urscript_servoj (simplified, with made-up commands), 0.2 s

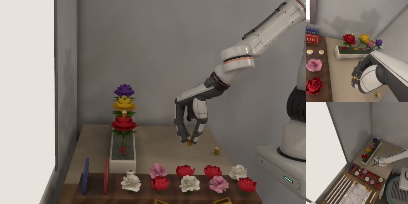R joints -18 -4 125 -62 70 82, 508 18 136, -1 1 -100, 49 -87 -1, 9, tips 21 50 177, 34 79 178, 9 82 178, -14 58 87, -30 57 79. Torso joints 430. Base. Camera 1030 1157 553, -32 -92 -24, -95 31 5
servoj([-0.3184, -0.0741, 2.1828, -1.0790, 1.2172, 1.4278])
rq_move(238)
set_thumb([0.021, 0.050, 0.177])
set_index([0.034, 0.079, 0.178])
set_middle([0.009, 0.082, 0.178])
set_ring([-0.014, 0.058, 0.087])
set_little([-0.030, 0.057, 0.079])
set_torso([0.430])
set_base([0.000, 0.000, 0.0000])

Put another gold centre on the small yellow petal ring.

servoj([-0.2534, -0.0366, 2.0463, -1.0919, 1.3233, 1.3364])
rq_move(255)
set_thumb([0.021, 0.053, 0.177])
set_index([0.033, 0.078, 0.178])
set_middle([0.009, 0.081, 0.178])
set_ring([-0.014, 0.058, 0.088])
set_little([-0.030, 0.057, 0.080])
set_base([0.000, 0.000, -0.0001])
